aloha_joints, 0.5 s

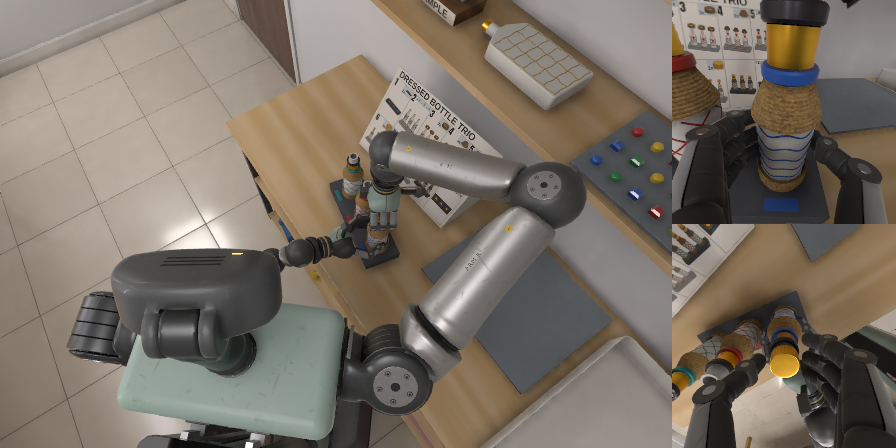R joints 125 37 -126 118 -65 18 -25, 474 -197 233, 0 1 -100, -98 -19 -1, 41, tips 0 -30 145, 23 29 147, 0 29 147, -23 28 147. L joints 4 8 -41 101 -24 -21 101, 472 -195 104, 46 -85 -26, -88 -47 -1, 52, tips 0 35 144, 23 -33 146, 0 -34 147, -23 -33 146. Torso joints 751. Base. Camera -3 -172 1155, 42 8 -90, 14 -99 -3
[0.076, 0.134, -0.718, 1.771, -0.414, -0.360, 1.769, 0.41, 0.000, 0.035, 0.144, 0.023, -0.033, 0.146, 0.000, -0.034, 0.147, -0.023, -0.033, 0.146, 2.186, 0.644, -2.195, 2.055, -1.142, 0.317, -0.430, 0.33, 0.000, -0.030, 0.145, 0.023, 0.029, 0.147, 0.000, 0.029, 0.147, -0.023, 0.028, 0.147, 0.751, 0.000, 0.000, 0.000]

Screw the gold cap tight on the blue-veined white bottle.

[0.075, 0.135, -0.717, 1.773, -0.414, -0.361, 1.770, 0.29, 0.000, 0.014, 0.139, 0.023, -0.022, 0.144, 0.000, -0.020, 0.144, -0.023, -0.022, 0.144, 2.196, 0.641, -2.205, 2.057, -1.133, 0.319, -1.476, 0.32, 0.000, -0.030, 0.145, 0.023, 0.028, 0.147, 0.000, 0.029, 0.147, -0.023, 0.028, 0.147, 0.751, 0.000, 0.000, 0.000]
